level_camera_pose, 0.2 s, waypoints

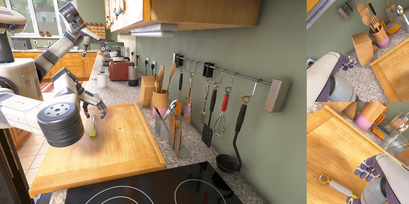R -278 370 724, -1 100 4, 96 0 27, 49, tips 15 15 125, 21 79 125, 4 79 125, -13 79 122, -28 81 109. L -312 100 914, 0 100 0, -96 0 -28, 96, tips 15 12 123, 21 -106 124, 4 -106 125, -13 -107 122, -28 -104 102. Base. Camera 439, 1 37 93, 100 -3 0
R430592431499600504596500527049t500500500i500500500m500500500r500500500l500500500 L422525478500600500404500472096t500500500i500500500m500500500r500500500l500500500 B500500500

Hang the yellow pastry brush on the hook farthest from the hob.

Rt500499500l500499501
